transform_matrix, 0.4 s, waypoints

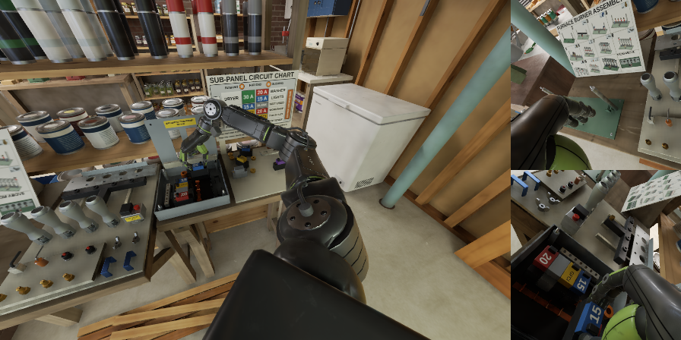R 507 -420 949, 0 -2 -100, 68 73 -2, 34, tips 15 23 124, 23 72 125, 6 72 125, -10 43 56, -22 42 51. L 574 137 1146, 0 0 -100, -100 0 0, 96, tips 15 12 123, 21 -106 124, 4 -106 125, -13 -107 122, -28 -104 102. Base. Head -61 40. Camera 64 -76 1355, 37 -67 -64, -88 -48 0
right matrix: -0.730 0.683 -0.004 0.507 0.683 0.730 -0.019 -0.420 -0.010 -0.017 -1.000 0.949; gripper: 0.034; thumb: 0.015 0.023 0.124; index: 0.023 0.072 0.125; middle: 0.006 0.072 0.125; ring: -0.010 0.043 0.056; little: -0.022 0.042 0.051
left matrix: 0.001 -1.000 -0.003 0.574 -1.000 -0.001 0.000 0.137 0.000 0.003 -1.000 1.146; gripper: 0.096; thumb: 0.015 0.012 0.123; index: 0.021 -0.106 0.124; middle: 0.004 -0.106 0.125; ring: -0.013 -0.107 0.122; little: -0.028 -0.104 0.102
base: 0.000 0.000 0.000
head: -1.066 0.697

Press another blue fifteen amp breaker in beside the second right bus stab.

right matrix: -0.730 0.683 -0.004 0.509 0.683 0.730 -0.019 -0.421 -0.010 -0.017 -1.000 0.924; gripper: 0.019; thumb: 0.018 0.053 0.114; index: 0.021 0.056 0.121; middle: 0.005 0.057 0.120; ring: -0.011 0.043 0.056; little: -0.021 0.041 0.051
